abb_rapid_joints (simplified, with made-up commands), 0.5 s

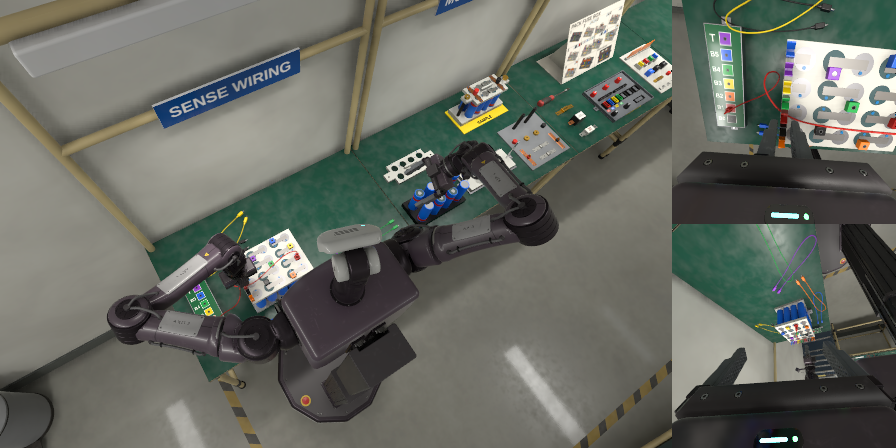R joints 32 147 -62 122 -19 68 46, 267 -420 447, 23 63 -74, -94 34 0, 110. L joints 91 53 -110 126 -74 -11 -18, 345 189 214, 0 0 -100, 1 -100 0, 18. Torso joints 832. Base. Camera -115 204 1560, 33 -27 -91, -53 -85 7
T_ROB_R: MoveAbsJ [32.0,146.8,-61.8,122.1,-18.8,68.0,46.0], v10, fine, tool0;
T_ROB_R: g_MoveTo 110.0;
T_ROB_L: MoveAbsJ [90.8,53.0,-109.9,126.4,-73.8,-11.0,-17.7], v10, fine, tool0;
T_ROB_L: g_MoveTo 17.9;
Set_torso [831.8];
Set_base [0.0,0.0,0.0];

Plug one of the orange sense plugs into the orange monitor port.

T_ROB_R: MoveAbsJ [32.2,146.9,-61.6,122.1,-19.0,68.2,46.1], v10, fine, tool0;
T_ROB_L: MoveAbsJ [98.3,49.7,-112.6,131.6,-68.7,-5.9,3.5], v150, fine, tool0;
T_ROB_L: g_MoveTo 23.9;
Set_torso [830.1];
Set_base [0.1,0.0,0.0];
